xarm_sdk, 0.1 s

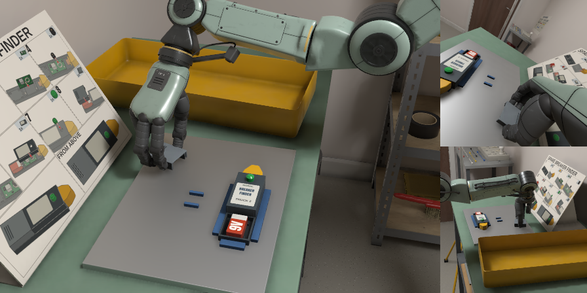R 677 -201 41, -1 0 -100, 66 75 0, 43, tips 20 25 148, 31 87 150, 8 87 149, -14 52 67. Camera 722 608 600, -15 -81 -56, -98 18 0
arm.set_servo_cartesian([677.2, -200.6, 41.0, -179.9, -0.4, 138.5])
arm.set_gripper_position(318)
arm.move_thumb(19.6, 25.0, 148.4)
arm.move_index(30.9, 87.2, 149.7)
arm.move_middle(7.9, 87.3, 149.3)
arm.move_ring(-13.6, 52.2, 67.4)

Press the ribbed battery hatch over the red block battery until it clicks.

arm.set_servo_cartesian([677.2, -200.6, 34.9, -179.9, -0.5, 141.0])
arm.set_gripper_position(211)
arm.move_thumb(24.7, 70.6, 131.2)
arm.move_index(28.4, 62.4, 142.7)
arm.move_middle(7.0, 64.4, 141.2)
arm.move_ring(-13.6, 52.3, 67.4)
